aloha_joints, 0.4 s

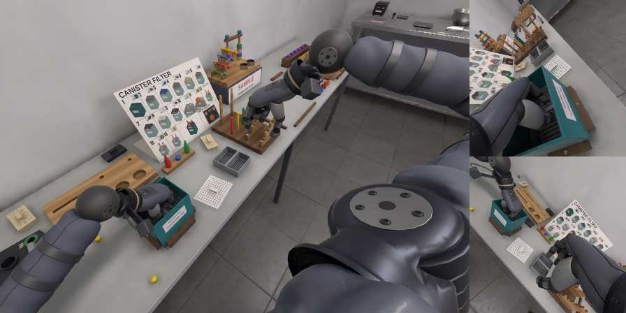R joints 59 105 -48 126 108 -58 -8, 385 -370 291, 0 0 -100, 86 52 0, 28, tips 15 17 125, 15 76 126, 6 43 74, -10 40 66, -21 39 59. L joints 49 15 -64 97 53 -66 -6, 474 -92 72, 3 -2 -100, -30 95 -3, 1, tips 15 -35 124, 17 -56 126, 7 -45 63, -10 -43 56, -22 -42 51. Torso joints 765. Base. Head -40 46. Camera 112 -52 618, 54 -45 -72, -64 -77 0
[0.854, 0.255, -1.122, 1.685, 0.926, -1.146, -0.098, 0.01, 0.015, -0.035, 0.124, 0.017, -0.056, 0.126, 0.007, -0.045, 0.063, -0.010, -0.043, 0.056, -0.022, -0.042, 0.051, 1.025, 1.841, -0.831, 2.205, 1.890, -1.012, -0.137, 0.29, 0.015, 0.017, 0.125, 0.015, 0.076, 0.126, 0.006, 0.043, 0.074, -0.010, 0.040, 0.066, -0.021, 0.039, 0.059, 0.765, 0.000, 0.000, 0.000, -0.697, 0.797]

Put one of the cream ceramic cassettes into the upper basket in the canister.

[0.923, 0.246, -1.083, 1.735, 0.972, -1.237, -0.051, 0.05, 0.015, -0.032, 0.124, 0.015, -0.061, 0.126, 0.007, -0.044, 0.066, -0.010, -0.042, 0.058, -0.022, -0.041, 0.052, 0.953, 1.708, -0.815, 2.135, 1.709, -0.999, 0.009, 0.29, 0.015, 0.017, 0.125, 0.015, 0.076, 0.126, 0.006, 0.044, 0.074, -0.010, 0.040, 0.066, -0.021, 0.039, 0.059, 0.765, 0.000, 0.000, 0.000, -0.696, 0.796]
